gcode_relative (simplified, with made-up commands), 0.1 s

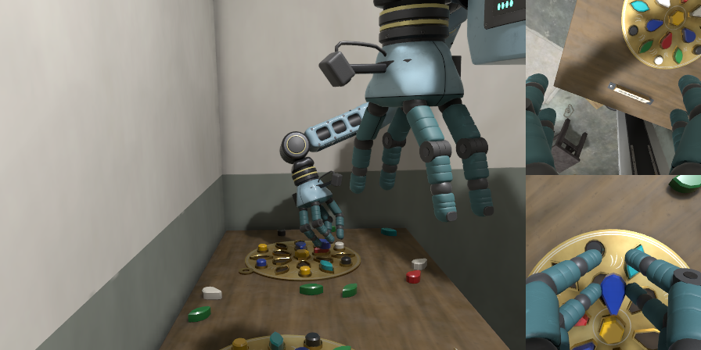R 238 -405 70, -19 38 -91, 89 46 1, 20, tips 19 -18 131, 19 18 131, -19 19 131, -19 -19 131. L 431 136 290, 0 0 -100, 0 -100 0, 112, tips 19 66 131, 19 -66 131, -19 -66 131, -19 66 131. Base. Camera 702 488 374, -33 -93 -15, -94 33 -4

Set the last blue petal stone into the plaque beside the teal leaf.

T1 G91 G1 X-1.9 Y-2.6 Z-4.2 A0.0 B-0.2 C2.0 S20.1
T1 M100 (ring) 0.0 0.7 -0.9
T2 G91 G1 X0.0 Y-0.3 Z0.0
